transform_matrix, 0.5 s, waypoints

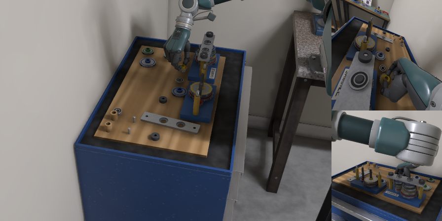R 508 -279 40, -17 9 -98, 37 93 2, 7, tips 18 30 107, 18 61 108, 6 44 68, -10 40 60, -21 40 55. Base. Camera 334 950 831, 14 -77 -62, -98 -21 3
matrix: -0.911 0.374 -0.173 0.508 0.364 0.927 0.088 -0.279 0.194 0.017 -0.981 0.040; gripper: 0.007; thumb: 0.018 0.030 0.107; index: 0.018 0.061 0.108; middle: 0.006 0.044 0.068; ring: -0.010 0.040 0.060; little: -0.021 0.040 0.055
base: 0.000 0.000 0.000

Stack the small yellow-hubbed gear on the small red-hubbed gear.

matrix: -0.801 0.580 -0.148 0.480 0.567 0.814 0.125 -0.193 0.192 0.016 -0.981 0.111; gripper: 0.000; thumb: 0.020 0.052 0.094; index: 0.023 0.039 0.094; middle: 0.006 0.044 0.064; ring: -0.010 0.041 0.058; little: -0.021 0.041 0.052
base: -0.001 -0.001 -0.001
